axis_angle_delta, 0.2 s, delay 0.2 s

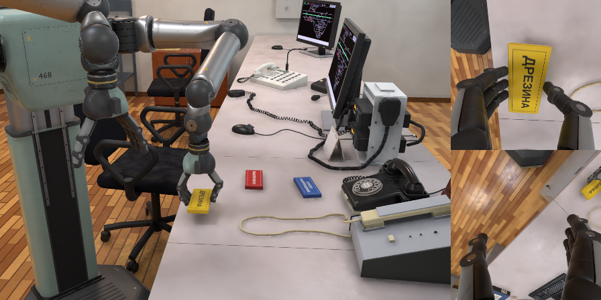R 533 -77 299, 0 0 -100, 0 100 0, 126, tips 0 -75 145, 23 74 147, 0 74 147, -23 74 147. L 467 222 56, -1 1 -100, 71 71 1, 55, tips 0 37 145, 23 -35 147, 0 -36 146, -23 -36 146. Camera 1369 -477 666, -69 61 -38, 66 75 0

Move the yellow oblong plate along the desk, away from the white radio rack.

right position: 0.0 0.0 0.0; rotation: 0.53 -0.85 0.01 0.1
left position: 0.4 -0.2 0.1; gripper: 4.0; thumb: 0.0 -1.4 -0.2; index: 0.0 0.7 -0.1; middle: 0.0 0.7 -0.1; ring: 0.0 0.7 -0.1
